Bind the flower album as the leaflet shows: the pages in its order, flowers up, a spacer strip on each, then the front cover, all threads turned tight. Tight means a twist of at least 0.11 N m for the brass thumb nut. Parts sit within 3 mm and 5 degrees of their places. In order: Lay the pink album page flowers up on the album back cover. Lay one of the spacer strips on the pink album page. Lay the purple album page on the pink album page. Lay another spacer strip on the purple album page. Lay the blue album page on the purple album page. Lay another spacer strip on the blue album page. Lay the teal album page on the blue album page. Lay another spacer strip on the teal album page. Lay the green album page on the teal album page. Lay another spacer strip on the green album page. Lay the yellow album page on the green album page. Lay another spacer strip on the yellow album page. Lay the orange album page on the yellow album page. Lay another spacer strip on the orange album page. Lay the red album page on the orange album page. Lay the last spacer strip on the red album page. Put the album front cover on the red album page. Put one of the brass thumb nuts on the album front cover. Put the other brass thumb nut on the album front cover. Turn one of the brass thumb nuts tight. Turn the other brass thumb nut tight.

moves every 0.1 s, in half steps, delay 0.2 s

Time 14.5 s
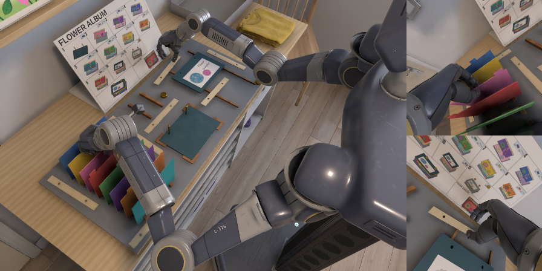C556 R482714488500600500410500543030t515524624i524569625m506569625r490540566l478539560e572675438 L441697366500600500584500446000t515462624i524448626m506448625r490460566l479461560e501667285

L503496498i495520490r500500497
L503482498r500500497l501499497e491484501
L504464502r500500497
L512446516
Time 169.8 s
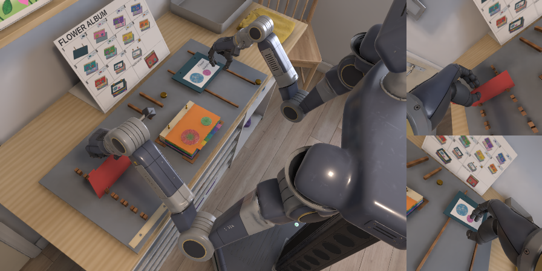C556 R532701466500600500416500554029t515524624i523569625m507569625r490540566l478539559e600702421 L449694361500600500585500447016t515469624i524438625m506438625r490460566l479461560e515689302

L503498501
Lt500497500i499504500m500504500
Lt500496500m500505500
Lt500496500i500504500m500505500
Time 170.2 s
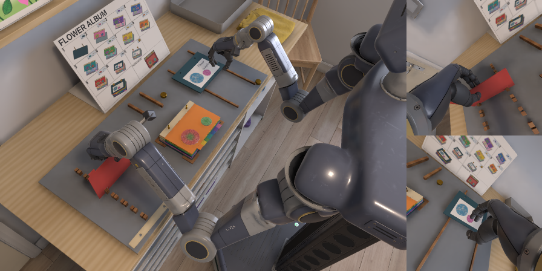C556 R532701466500600500416500554029t515524624i523569625m507569625r490540566l478539559e600702421 L449696361500600500585501447016t515469624i524438625m506438625r490460566l479461560e516690302

Lt500496500i500504500m500505500
Lt500496500i500504500m500505500
Lt500496500i500505500m500505500
Lt500496500i500505500m500504500
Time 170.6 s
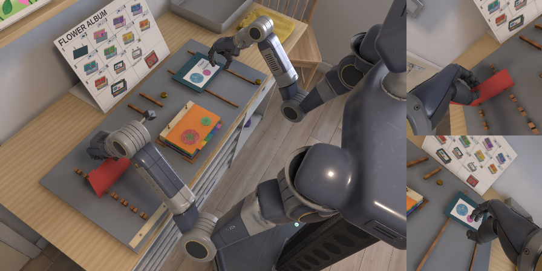C556 R532701466500600500416500554029t515524624i523569625m507569625r490540566l478539559e600702421 L449696361500600500585501447005t515464624i524443625m506445625r490460566l479461560e516690302

Lt500499500i500501500m500501500
Lt501485494i498506497m499507496r500500498l500500499
Lt503471485i497512493m499514491r500500497l501500497
Lt505463479i496517491m498518488r500500497
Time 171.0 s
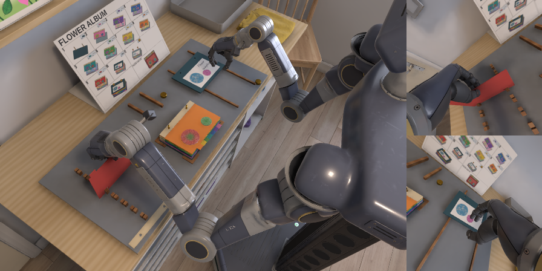C556 R532701466500600500416500554029t515524624i523569625m507569625r490540566l478539559e600702421 L449696361500600501585501447000t515462625i524447626m506447626r490460566l478461559e516690302

Lt506465480r500500497l501499497
Lr500500497
Lm499518489r500500497l500500498
Lr500500497l500500498
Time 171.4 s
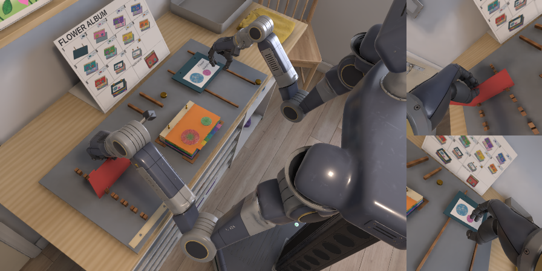C556 R532701466500600500416500554029t515524624i523569625m507569625r490540566l478539559e600702421 L449696361500600500585501447000t515459623i522448624m506448625r490460562l479460556e516690302

L502496499
L502484499t505466481r500499497l500499498
L503466501
L510448513
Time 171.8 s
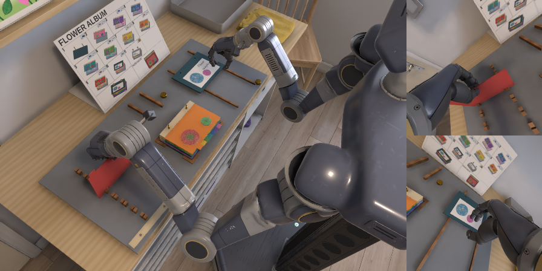C556 R532701466500600500416500554029t515524624i523569625m507569625r490540566l478539559e600702421 L449696361500600501585501447000t515459623i522448624m506448625r490460559l479460554e516690302

L519436526499500498500r500499499l500499498e462464514
L535444549e464466525
L548456569
L553464580t504466481r499498499
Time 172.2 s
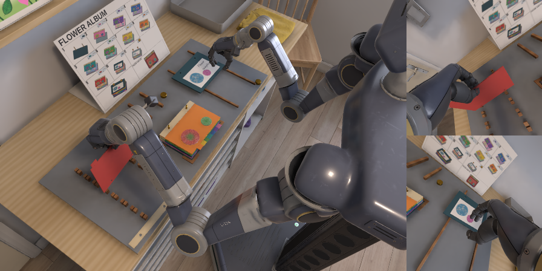C556 R532701466500600500416500554029t515524624i523569625m507569625r490540566l478539559e600701421 L451684365500600500585500447000t515459623i521447625m506449625r490459557l478459551e510685304

L554470582
L556480583
L556486583501500502500
L560490578503500505500
